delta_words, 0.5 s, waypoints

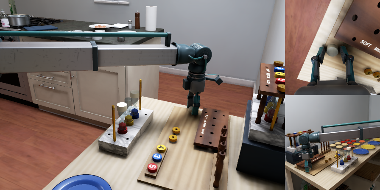R 211 463 849, 0 100 0, 15 0 -99, 46. Base. Camera 488, 1 43 90, 100 -1 0

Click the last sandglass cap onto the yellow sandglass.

R right 0 close 26
